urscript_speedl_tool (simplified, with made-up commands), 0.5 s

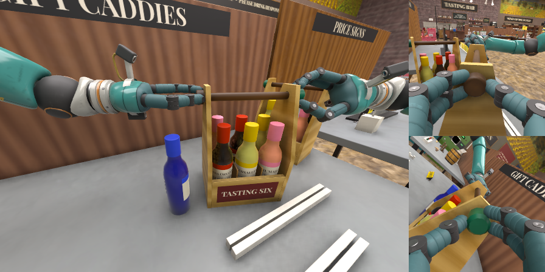R 204 47 295, -99 0 -11, -7 -77 64, 20, tips 0 -19 145, 12 16 146, -12 20 146. L -16 48 274, 99 2 11, 11 0 -99, 17, tips 0 17 144, 12 -17 145, -12 -17 146. Base. Head -11 26. Camera 292, 0 43 90, 100 0 0

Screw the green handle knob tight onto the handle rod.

right: speedl(in_tool([0.002, 0.003, 0.001, 0.00, -0.01, 1.29]), a=5)
right: rq_move(246)
right: set_thumb([0.000, 0.005, -0.004])
right: set_index([0.000, -0.004, -0.002])
right: set_middle([0.000, -0.002, -0.001])
left: speedl(in_tool([0.000, 0.000, 0.000, 0.00, 0.00, 0.00]), a=5)
left: rq_move(249)
left: set_thumb([0.000, 0.000, 0.000])
left: set_index([0.000, 0.000, 0.000])
left: set_middle([0.000, 0.000, 0.000])
set_base([0.000, 0.000, 0.000])
set_head([0.00, 0.00])
